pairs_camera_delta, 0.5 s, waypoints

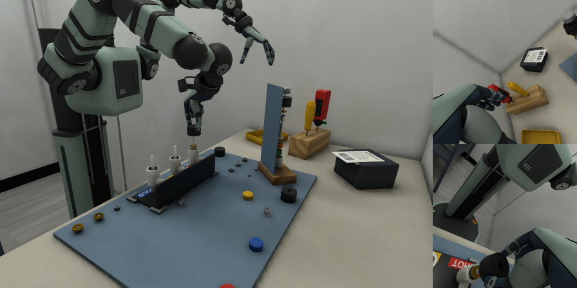R -62 -49 697, -2 94 34, -50 -30 81, 19, tips 12 17 104, 13 61 105, 5 38 53, -8 35 47. L 138 -286 885, -3 94 34, -96 -12 25, 81, tips 13 10 103, 18 -89 104, 3 -89 105, -11 -90 102. Base. Camera 352, 2 -94 -34

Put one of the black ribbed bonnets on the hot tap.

R: position x=-3 y=+17 z=+7 rotation rx=+0.7 ry=-0.1 rz=+0.2 grip=-15 thumb thumb_x=+1 thumb_y=+10 thumb_z=-2 index index_x=+1 index_y=-10 index_z=-2 middle middle_x=+0 middle_y=+0 middle_z=+1 ring ring_x=+0 ring_y=+0 ring_z=+0 | L: position x=+0 y=+0 z=+0 | base forward=+0 left=+0 turn_left=+0.0
